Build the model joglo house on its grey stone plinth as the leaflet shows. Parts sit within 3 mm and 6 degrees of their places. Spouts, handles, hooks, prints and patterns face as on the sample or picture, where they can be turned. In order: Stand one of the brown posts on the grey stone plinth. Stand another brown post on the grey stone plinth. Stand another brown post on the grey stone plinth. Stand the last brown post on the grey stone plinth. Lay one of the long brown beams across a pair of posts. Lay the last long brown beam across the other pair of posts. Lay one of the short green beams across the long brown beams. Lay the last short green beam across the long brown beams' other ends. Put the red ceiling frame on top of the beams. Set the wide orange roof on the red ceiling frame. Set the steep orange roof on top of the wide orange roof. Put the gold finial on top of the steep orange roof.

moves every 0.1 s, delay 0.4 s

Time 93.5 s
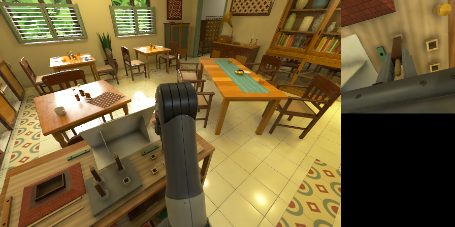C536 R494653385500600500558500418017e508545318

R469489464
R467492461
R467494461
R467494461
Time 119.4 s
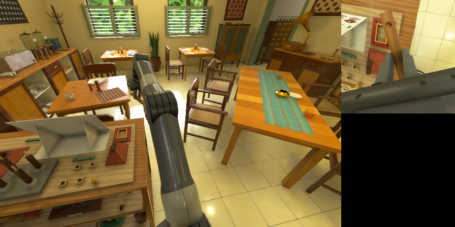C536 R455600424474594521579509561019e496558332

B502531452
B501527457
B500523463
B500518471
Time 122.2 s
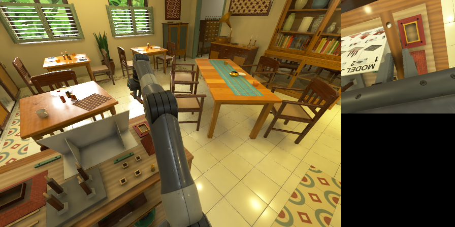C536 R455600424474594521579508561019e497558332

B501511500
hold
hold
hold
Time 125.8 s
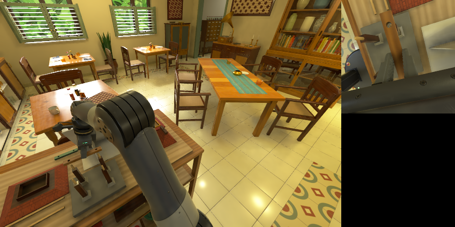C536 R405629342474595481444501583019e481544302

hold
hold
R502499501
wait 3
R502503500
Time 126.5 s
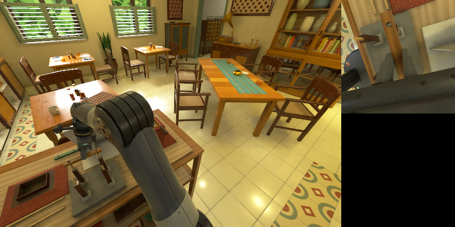C536 R405630342474595481444500583019e481545302

R502507500
R502509500
R501509500
R501511500
R503516500501499499500
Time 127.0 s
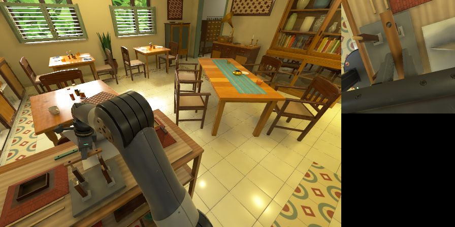C536 R405631342473595481444500583019e481545302

R503520499
R502522499501500498500
R502525499
R501528498
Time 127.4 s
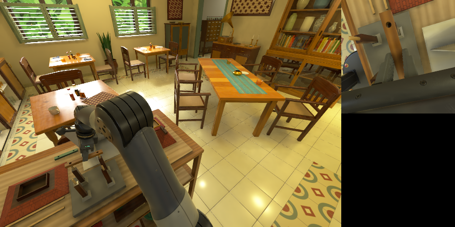C536 R405635343471594481443499582019e480545303

R500524498
hold
hold
R501510499
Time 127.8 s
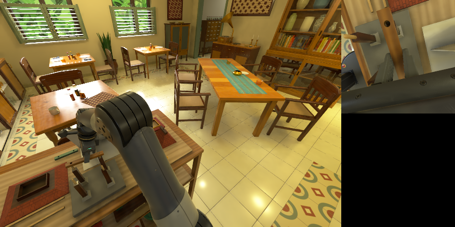C536 R405638343471594482443498582020e479546304

R501504499
R502500500501500497500
R502497500502500496500
R502495500503500495500
R502494501504500494500
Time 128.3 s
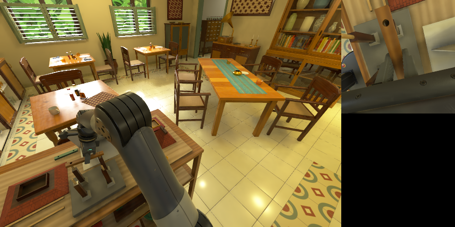C536 R405639343472594482443499582019e479546304

R502494500504500494500
R502493500504500495500
R502489500
R502486500
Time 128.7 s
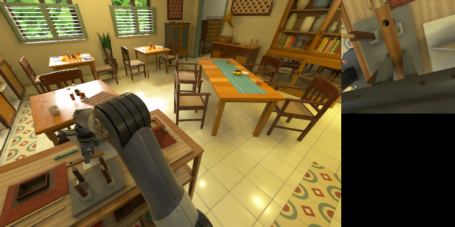C536 R406638342478596485443500582019e478546303

hold
R501498499
hold
hold
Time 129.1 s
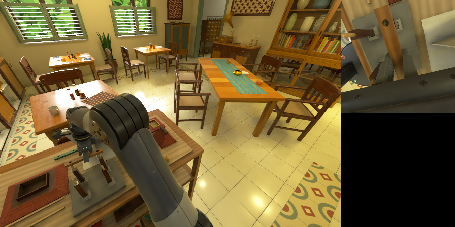C536 R406635343482598488443500582019e478546302

hold
hold
R501500500
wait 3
R500504499
R499508499501500500500
R500509499
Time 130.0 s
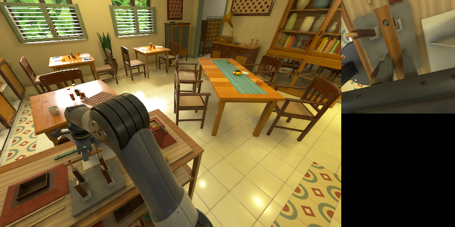C536 R406634342482598488443500582019e478545301

R501510499
R501512499
R501515499
R502517500
R502517500
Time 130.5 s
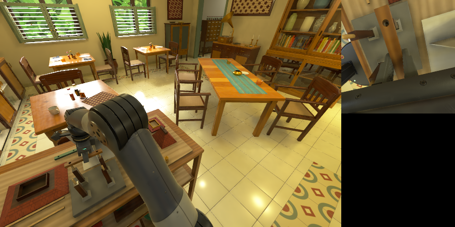C536 R406637342483598489443499582019e478546302

R501516499
R500515499
hold
R501510500
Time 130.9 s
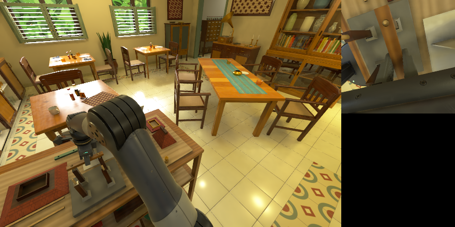C536 R406642342483598489443499582019e476547303

hold
hold
R501505500499500500514
R501501500
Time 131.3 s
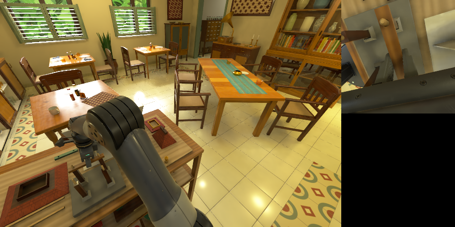C536 R405645342482598489443499582019e474548304

R501500500500500500500
R501497500
hold
hold
hold
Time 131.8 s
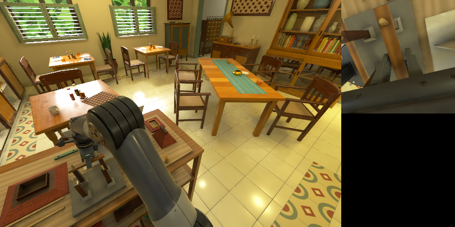C536 R406646342483598488443500582032e475548304

hold
R503490501
R505478502
R507465503
R507457504
R503456502
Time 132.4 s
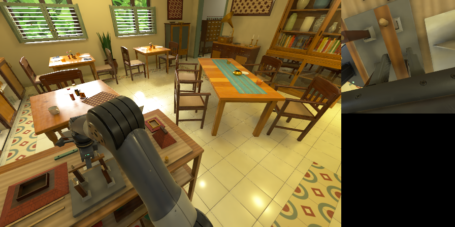C536 R406644342483598489443500582033e476548303

R499463499
R497481497
R496497497
R498503498
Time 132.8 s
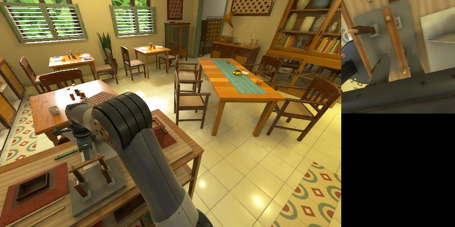C536 R408627344483598489443499582033e481544300

hold
R501500499
hold
hold
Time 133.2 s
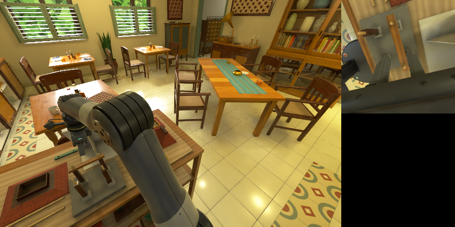C536 R406622343483598489443500582033e481543299

B501506500
B502516499
B503527499
B504537499
R500500499 B505546499
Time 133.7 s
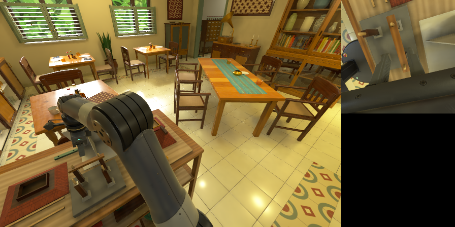C536 R406623342483598489443500582033e480544299

B506553498
B507559498
B508562498
B508564498
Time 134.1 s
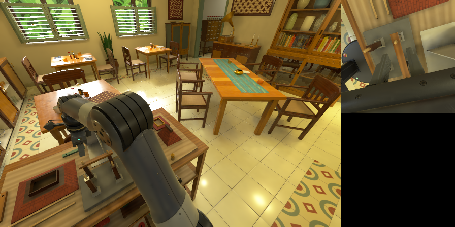C536 R406623342483598488443500582033e481544299

B508565497
B508562498
B507559498
B506553498
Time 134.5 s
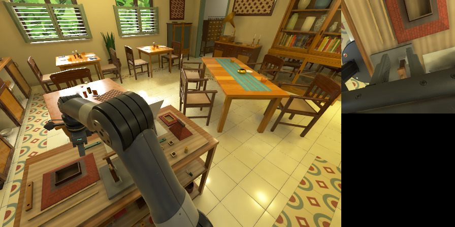C536 R406623342483598489443500582033e484544301

B505544498
B505537499
B503527499
B502516499
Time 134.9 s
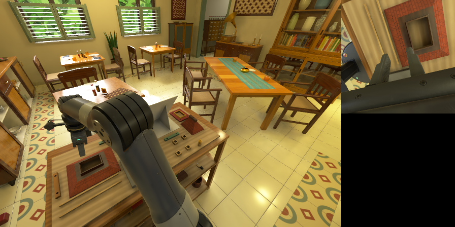C536 R406623343483598489443500582033e484543301

hold
hold
hold
hold
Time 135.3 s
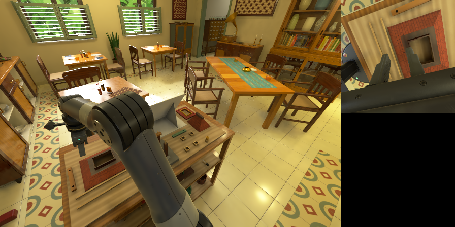C536 R407623343483598489443500582033e482543300

R497503499500503500503
R493508500500507499500
R488514499500511498500
R484517499500515498500
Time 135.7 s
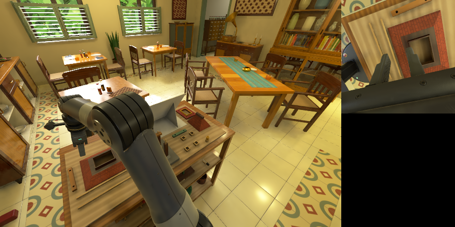C536 R406623342483598489443500582033e481543299

R484517499500517498500
R485517499500518497500
R485517499499519497500
R486516499499519498500
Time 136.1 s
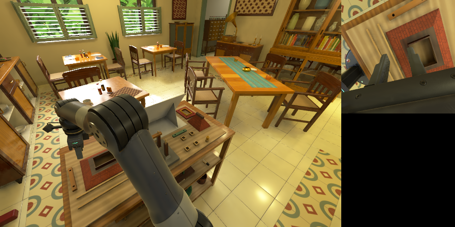C536 R401629342484598491457501590036e476546300

R488515500500518498500
R488514499500518497500
R488514499500519497500
R488515500500519497500
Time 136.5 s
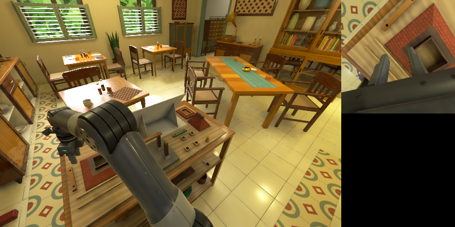C536 R394635342486599494481503598036e471550302

R489514499500518498500
R489515499500518498500
R489515499499519497500
R489516499499519497500
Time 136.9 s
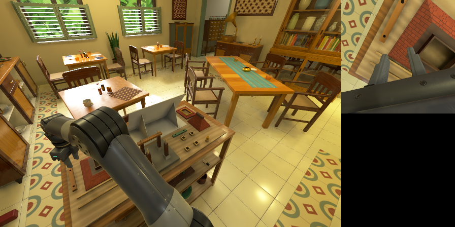C536 R389642342489599498510504599036e465555303

R489516499500519497500
R489517499500519498500
R489518499500519498500
R489520499500518497500
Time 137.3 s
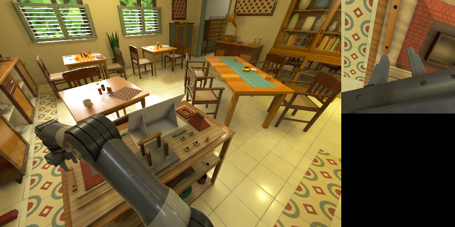C536 R383649342493600499538504592036e458561304

R489522499500517497500
R491522499500516498500
R495519499500511499500
R498514499500506500500
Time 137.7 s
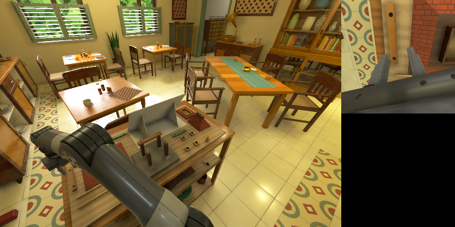C536 R377658341497600500563502578036e451569305

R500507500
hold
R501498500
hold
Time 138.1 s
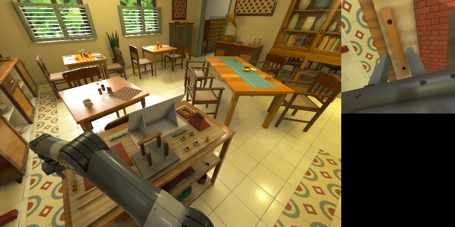C536 R374667341500600500577499563036e445578306

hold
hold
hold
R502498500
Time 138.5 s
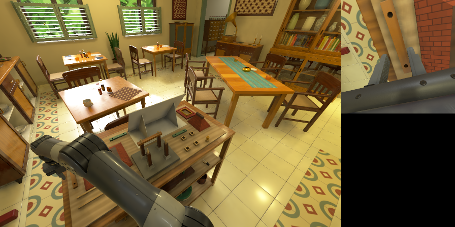C536 R374668341500600500578500562036e445580306

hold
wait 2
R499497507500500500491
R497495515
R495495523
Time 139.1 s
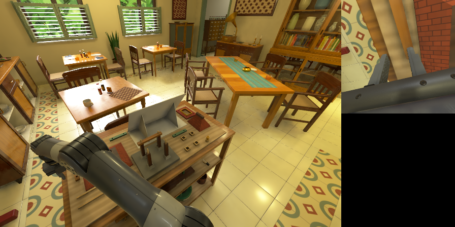C536 R374668341500600500578500563036e445579306

R494496526
R495500520500499500500
R498504513
R500503505
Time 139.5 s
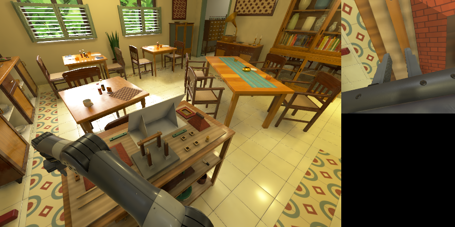C536 R372667346500600500578500563027e444582308

hold
hold
R501499500
R501500500
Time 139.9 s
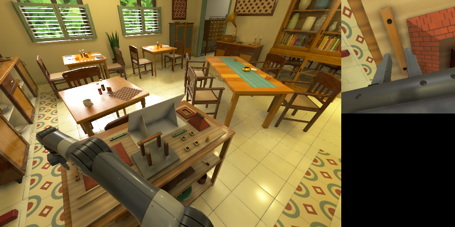C536 R370668353500600500578500563027e443591313

R501504500
R501509500
R501514500
R501515499
R501513499
R502509500
